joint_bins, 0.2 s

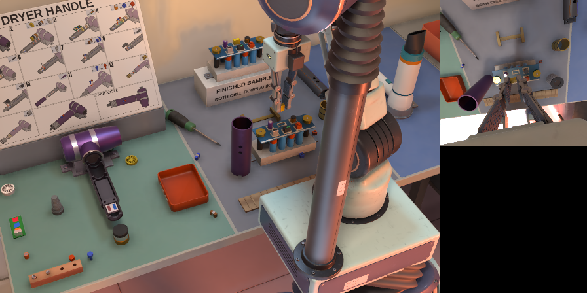R joints -19 20 -30 125 16 39 -28, 407 -48 155, 0 0 -100, 10 -99 0, 16. Torso joints 346. Base. Camera -633 562 1125, 67 -29 -68, -39 -92 0

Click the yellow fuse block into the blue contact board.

139 143 134 128 143 117 126 0 128 128 128 128
